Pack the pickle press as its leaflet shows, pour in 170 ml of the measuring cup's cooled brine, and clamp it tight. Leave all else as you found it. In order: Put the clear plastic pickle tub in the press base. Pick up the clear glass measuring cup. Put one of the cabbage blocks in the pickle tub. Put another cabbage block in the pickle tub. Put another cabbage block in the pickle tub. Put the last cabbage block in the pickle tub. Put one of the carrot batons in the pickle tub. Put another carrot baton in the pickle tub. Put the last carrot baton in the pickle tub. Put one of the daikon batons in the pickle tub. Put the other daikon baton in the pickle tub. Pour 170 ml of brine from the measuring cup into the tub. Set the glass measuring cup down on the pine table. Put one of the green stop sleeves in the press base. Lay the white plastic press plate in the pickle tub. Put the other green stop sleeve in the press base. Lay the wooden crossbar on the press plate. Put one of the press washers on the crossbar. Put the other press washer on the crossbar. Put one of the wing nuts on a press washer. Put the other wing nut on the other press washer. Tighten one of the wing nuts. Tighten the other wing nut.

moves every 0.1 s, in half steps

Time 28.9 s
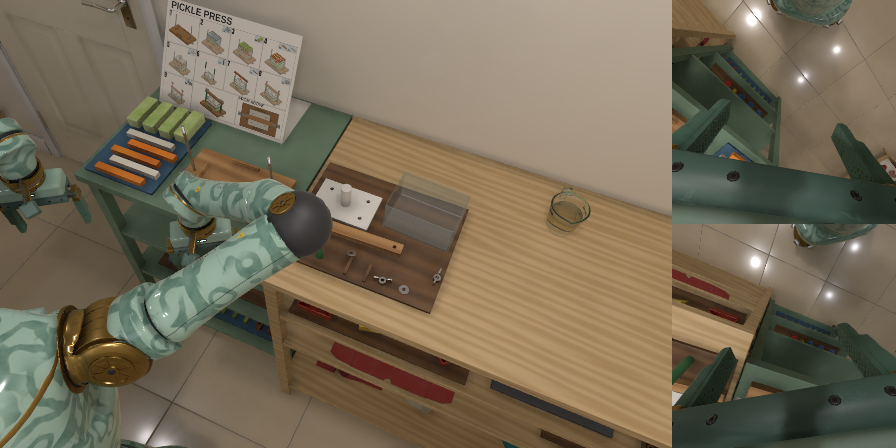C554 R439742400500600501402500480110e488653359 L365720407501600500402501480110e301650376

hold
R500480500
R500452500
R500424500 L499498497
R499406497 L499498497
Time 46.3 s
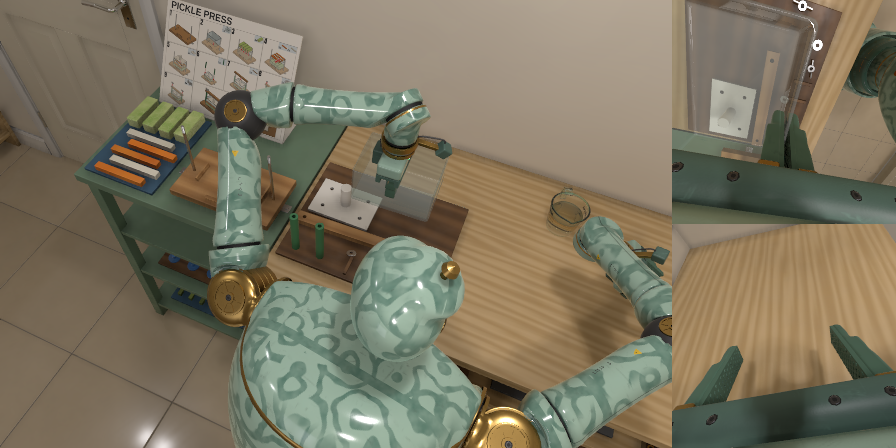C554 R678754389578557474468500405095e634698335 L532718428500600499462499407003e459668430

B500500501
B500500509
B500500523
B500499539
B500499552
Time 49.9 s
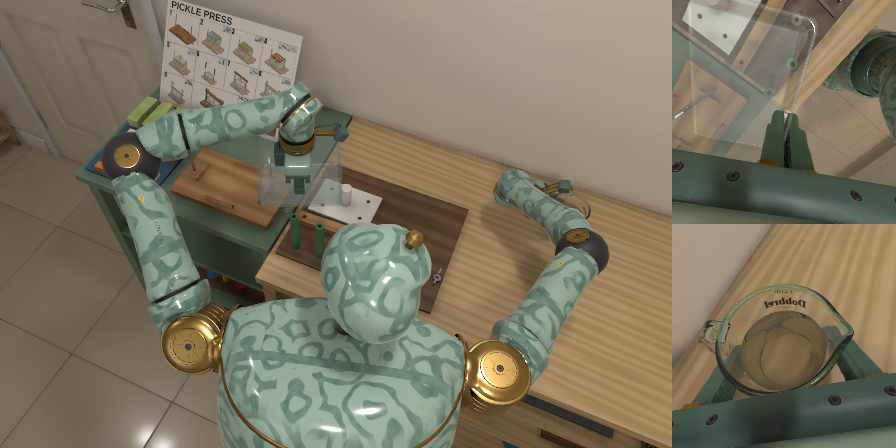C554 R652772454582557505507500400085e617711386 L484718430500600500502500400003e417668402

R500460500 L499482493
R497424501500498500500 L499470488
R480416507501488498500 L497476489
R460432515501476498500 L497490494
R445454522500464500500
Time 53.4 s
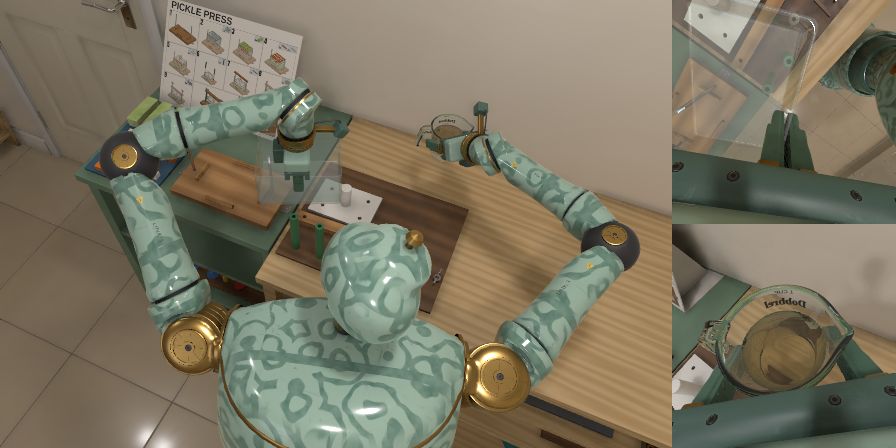C554 R570732484475557578595500530085e621695379 L484714428500600500502500400003e417666401

L499496497
hold
hold
B500502499
B500508496
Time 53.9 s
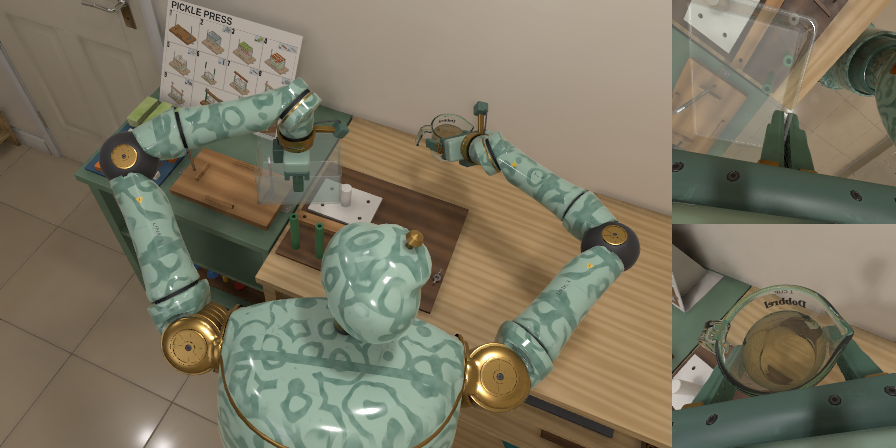C554 R570732484475557578595500530085e621695379 L484714428500600500502500400003e417666401

B501516492
B502524487
B502532482
B502539477
B503546474
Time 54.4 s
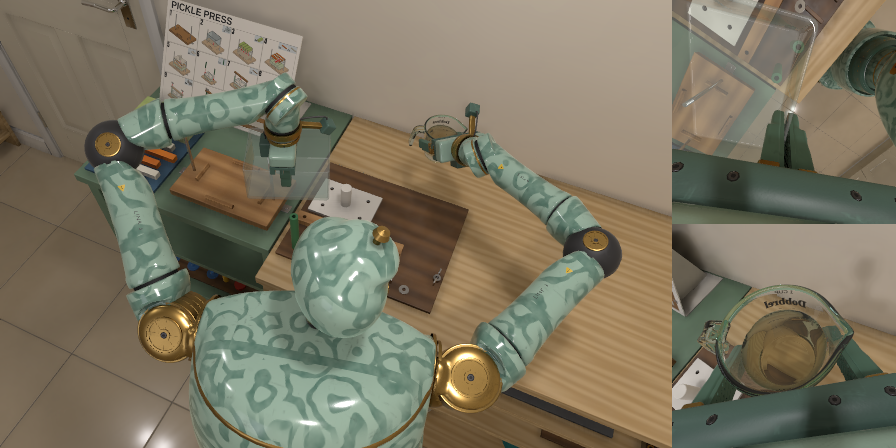C554 R566732483479557579597500525085e611695375 L477714432500600500497500400003e408666409

B504552471
R496496498 B504558468
B504562465
B505564464
B505566463
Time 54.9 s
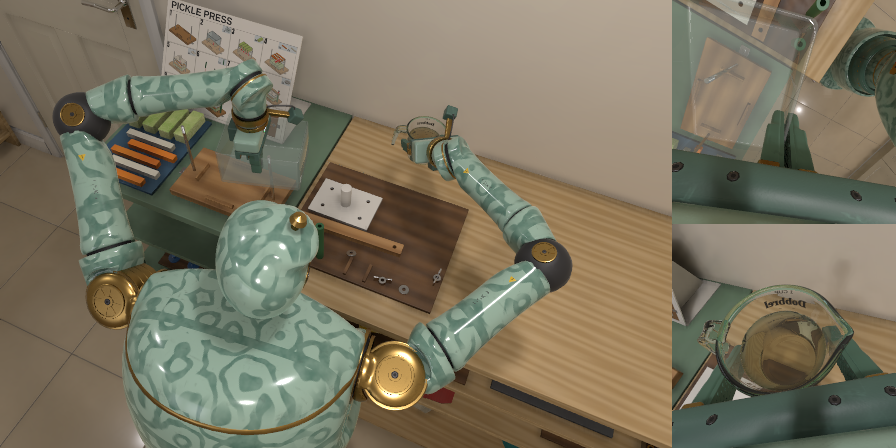C554 R555732481489557581599500513085e587695369 L460714441500600500485500401003e390666427

B505567462
B505568462
B505566464
B505565464
B505561466
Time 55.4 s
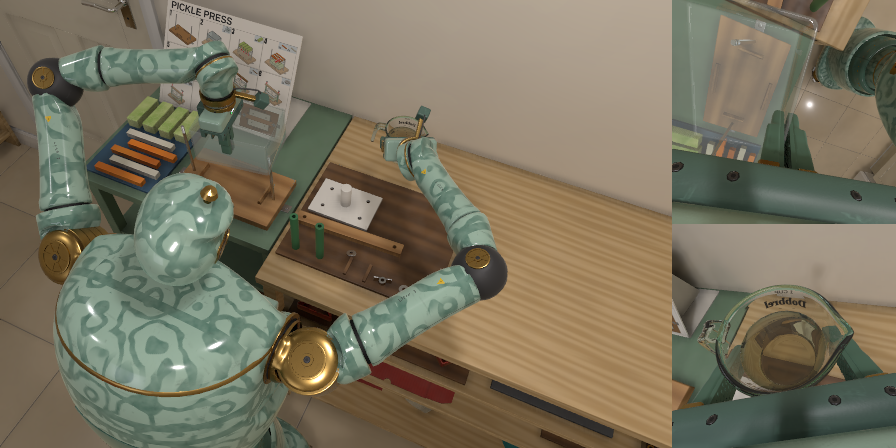C554 R543732481501557582600500499085e559695366 L444714455500600500471500404003e372666450

B504556469
B503549472
B503544475
B502538479
B502530483
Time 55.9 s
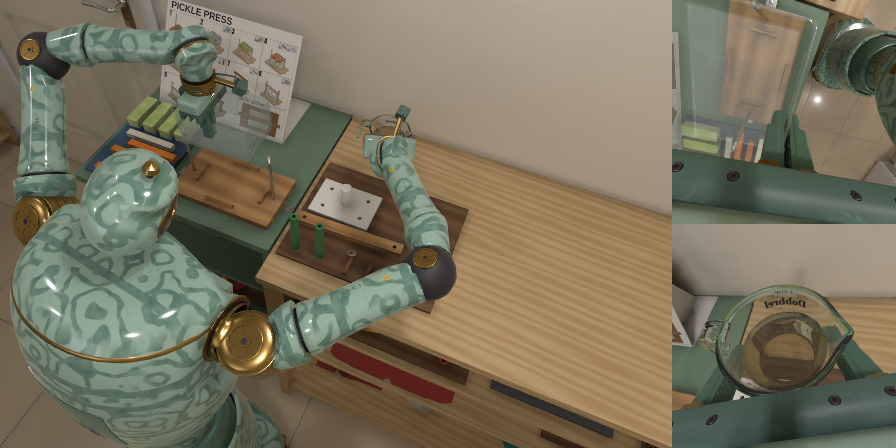C554 R535732482509557582599500489085e539695366 L433714466500600500462500408003e361666468

B501521488
B501514493
hold
hold
hold
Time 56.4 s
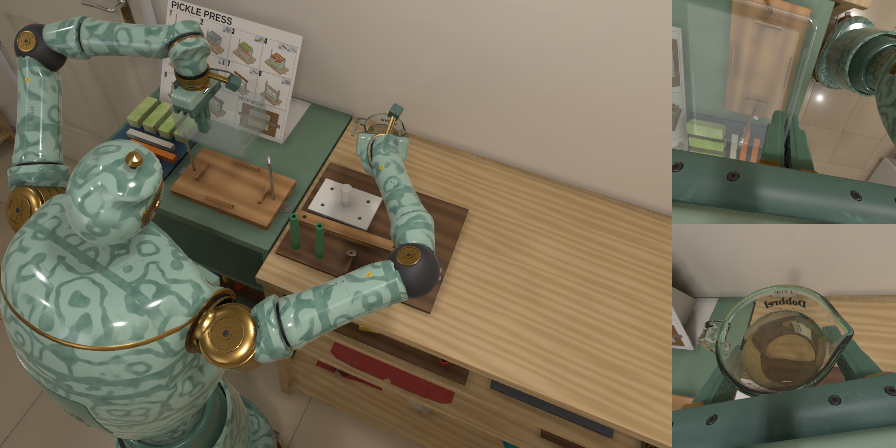C554 R532732483511557581599500487085e534695366 L431715469500600500459500409003e359666473

hold
hold
hold
hold
hold
